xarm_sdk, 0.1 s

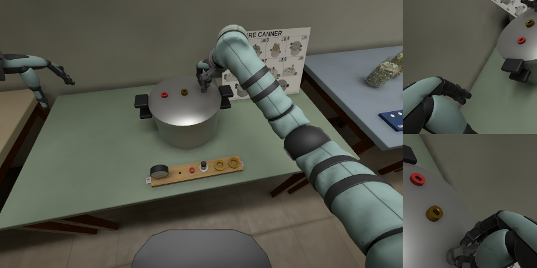R 627 -10 219, 6 0 -100, 85 52 5, 10, tips 12 28 104, 18 52 105, 3 48 104. L 477 362 312, 0 0 -100, -99 17 0, 79, tips 13 6 105, 18 -85 106, 3 -85 105. Base. Head 0 45. Camera 161 2 577, 58 0 -82, 0 -100 0
right.set_servo_cartesian([627.3, -10.2, 218.5, 177.2, 1.8, 121.1])
right.set_gripper_position(105)
right.move_thumb(12.2, 27.5, 104.0)
right.move_index(18.5, 51.6, 105.3)
right.move_middle(3.1, 48.5, 103.5)
left.set_servo_cartesian([477.0, 361.7, 311.5, -179.8, 0.0, -99.8])
left.set_gripper_position(829)
left.move_thumb(13.0, 6.4, 104.5)
left.move_index(17.7, -84.8, 105.7)
left.move_middle(3.4, -84.7, 105.4)
base.move(0.0, 0.0, 0.0)
head.move(-0.1, 45.0)

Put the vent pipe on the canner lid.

right.set_servo_cartesian([627.4, -10.3, 214.0, 177.2, 1.8, 121.2])
right.set_gripper_position(0)
right.move_thumb(14.6, 38.9, 100.6)
right.move_index(17.4, 41.1, 101.5)
right.move_middle(3.3, 46.3, 102.4)
left.set_servo_cartesian([477.3, 361.5, 311.4, -179.8, 0.0, -99.8])
left.set_gripper_position(834)
left.move_thumb(12.5, 7.3, 104.4)
left.move_index(17.6, -85.1, 105.5)
left.move_middle(3.5, -84.4, 105.3)
base.move(0.1, 0.0, 0.0)
